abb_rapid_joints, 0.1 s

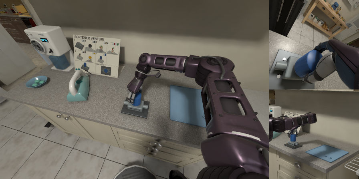R joints 96 37 -106 83 135 -78 -93, 464 -100 109, 0 1 -100, -63 77 1, 66, tips 13 0 104, 20 78 105, 5 78 105, -9 34 56, -18 33 51. Torso joints 715. Base. Camera 130 -19 527, 68 -15 -72, -21 -98 0
MoveAbsJ [96.2,37.0,-106.2,82.9,134.8,-77.5,-93.1], vmax, fine, tool0;
g_MoveTo 65.8;
Set_thumb [12.7,0.0,104.1];
Set_index [20.2,78.5,105.2];
Set_middle [5.4,78.3,105.2];
Set_ring [-8.7,33.8,55.7];
Set_little [-18.2,32.6,50.5];
Set_torso [714.9];
Set_base [0.0,0.0,0.0];

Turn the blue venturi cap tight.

MoveAbsJ [96.3,36.8,-106.3,82.8,134.7,-77.4,-92.8], vmax, fine, tool0;
g_MoveTo 59.0;
Set_thumb [12.7,5.5,104.1];
Set_index [20.2,74.0,105.2];
Set_middle [5.4,74.8,105.2];
Set_ring [-8.7,34.1,54.8];
Set_little [-18.0,32.5,50.6];
Set_base [-0.1,-0.1,0.0];
